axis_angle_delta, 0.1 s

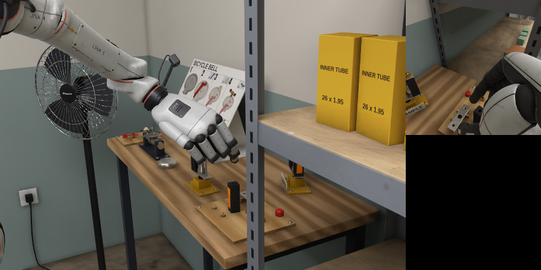R 669 -23 139, 54 -14 -83, -20 -98 4, 23, tips 21 35 177, 22 98 178, 9 61 105, -14 57 94, -30 55 84. Camera -137 -647 506, 73 62 -30, 64 -77 -4

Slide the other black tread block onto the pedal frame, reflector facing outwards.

position: -0.6 -1.5 -0.8; rotation: 0.03 -0.22 -0.97 9.2; gripper: 2.3; thumb: 0.0 0.0 0.0; index: 0.0 0.0 0.0; middle: 0.0 0.0 0.0; ring: 0.0 0.0 0.0; little: 0.0 0.0 0.0
